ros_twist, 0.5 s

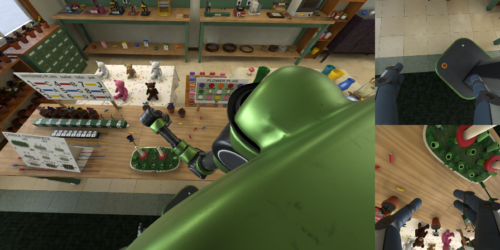R 537 -217 1079, 18 5 -98, 6 100 6, 62, tips 0 -40 145, 12 39 147, -12 39 147. L 160 231 706, 30 -34 -89, -78 -62 -3, 126, tips 0 75 145, 12 -74 147, -12 -74 147. Base. Head -42 57. Camera 109 -53 1810, 39 -36 -85, -67 -75 1

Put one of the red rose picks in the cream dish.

right_twist: {linear: {x: -0.156, y: -0.179, z: 0.001}, angular: {x: -0.05, y: -0.05, z: -0.43}}
right_gripper: {position: 0.062}
right_thumb: {thumb_x: 0.000, thumb_y: 0.000, thumb_z: 0.000}
right_index: {index_x: 0.000, index_y: 0.000, index_z: 0.000}
right_middle: {middle_x: 0.000, middle_y: 0.000, middle_z: 0.000}
left_twist: {linear: {x: 0.000, y: 0.000, z: 0.000}, angular: {x: 0.00, y: 0.00, z: 0.00}}
left_gripper: {position: 0.126}
left_thumb: {thumb_x: 0.000, thumb_y: 0.000, thumb_z: 0.000}
left_index: {index_x: 0.000, index_y: 0.000, index_z: 0.000}
left_middle: {middle_x: 0.000, middle_y: 0.000, middle_z: 0.000}
cmd_vel: {linear: {x: 0.000, y: 0.000}, angular: {z: 0.000}}
head: {pan: 0.00, tilt: 0.00}
